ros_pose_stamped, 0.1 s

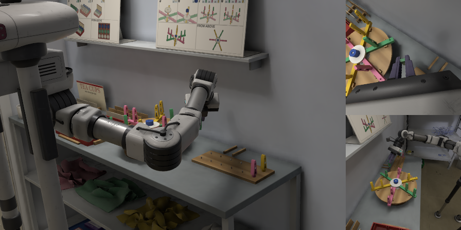R 749 -83 134, 40 52 -76, 75 -66 -5, 11. Base. Camera -351 -1126 642, 65 70 -31, 71 -70 -7
pose: {position: {x: 0.7488, y: -0.0829, z: 0.1345}, orientation: {x: -0.856, y: -0.380, z: -0.307, w: 0.167}}
gripper: {position: 0.0107}
base: {forward: 0.0000, left: 0.0000, turn_left: 0.000}

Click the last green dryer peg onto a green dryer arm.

pose: {position: {x: 0.7682, y: -0.0250, z: 0.1456}, orientation: {x: -0.828, y: -0.445, z: -0.301, w: 0.160}}
gripper: {position: 0.0000}
base: {forward: 0.0001, left: 0.0000, turn_left: 0.000}
